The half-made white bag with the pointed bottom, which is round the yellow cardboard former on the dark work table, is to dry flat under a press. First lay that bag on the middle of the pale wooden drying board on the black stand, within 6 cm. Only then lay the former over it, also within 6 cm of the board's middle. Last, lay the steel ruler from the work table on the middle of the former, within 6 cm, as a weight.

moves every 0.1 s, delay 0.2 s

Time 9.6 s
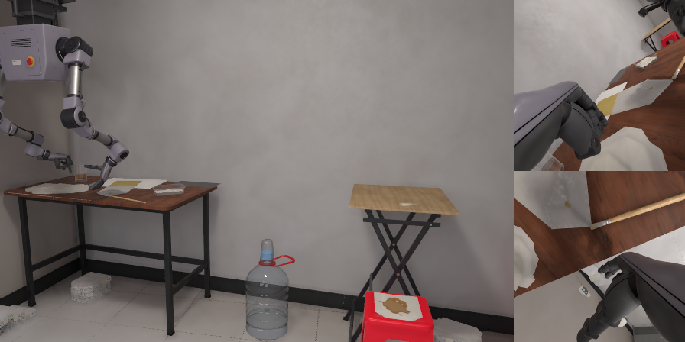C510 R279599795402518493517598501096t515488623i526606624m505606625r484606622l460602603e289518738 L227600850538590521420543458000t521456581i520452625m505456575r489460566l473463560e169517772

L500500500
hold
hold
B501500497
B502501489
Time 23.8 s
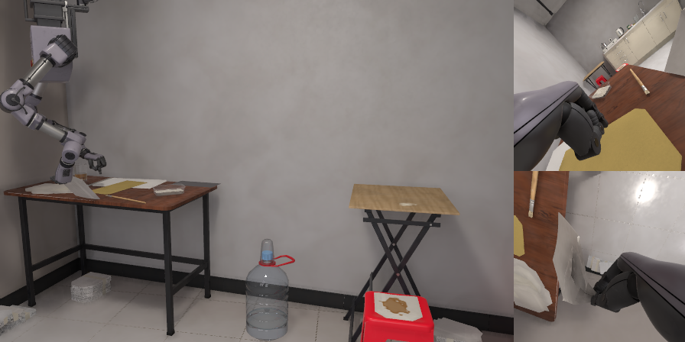C510 R262589760426518565513598488000t514538625i521551626m505551627r489547622l472549610e239500707 L271603861537593495412537531000t521456580i520455624m505456575r489460566l473463560e181513842

R553483515501510501500 L504494516505503502500
R553483515501510500500 L504494516505503502500
R552483515501509500500 L504494516506503501500
R552483516501509500500 L503494516506503501500
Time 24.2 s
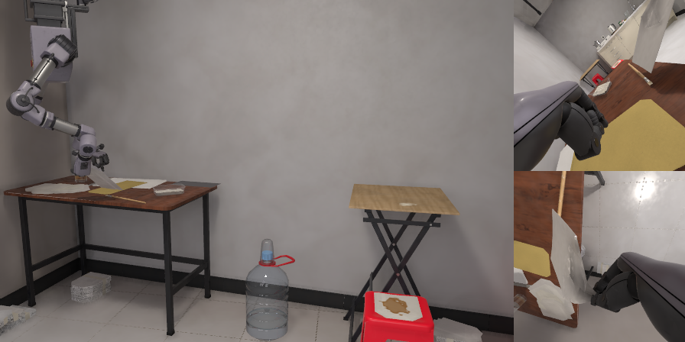C510 R286581767436516575511599488000t515538625i521551626m505551627r489547622l472549610e254502702 L272600869534594501413531538000t521456580i520455624m505456575r489460566l473463560e181514845

R553482516501510500500 L503494516505503502500
R552483515501510501500 L504494515505503502500
R553483515500510501500 L504494516505504502500
R553483516500510500500 L504494517505504502500
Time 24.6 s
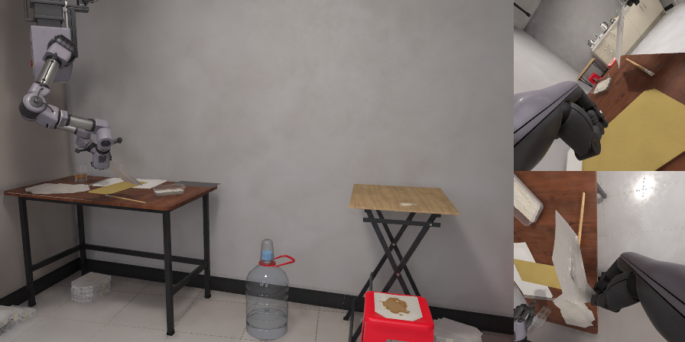C510 R310573775447515584509599487000t515538625i521551626m505551627r489547622l472549610e268505701 L274597876532594507414526545000t521456580i520455624m505456575r489460566l473463560e181514849

R552483516501510500500 L504494517506503502500
R551483515501509500500 L503494515506503502500
R552483515500509500500 L503494515505503502500
R549484515500509500500 L503494515505503502500
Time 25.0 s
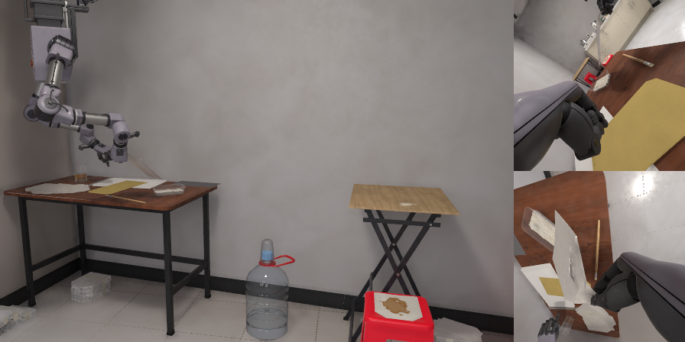C510 R333566782460514591506599487000t515538625i521551626m505551627r489547622l472549610e282508705 L275594883530595513416519551000t521456580i520455624m505456575r489460566l473463560e183515853

R528490510501506500500 L502497509
R509497503
hold
hold
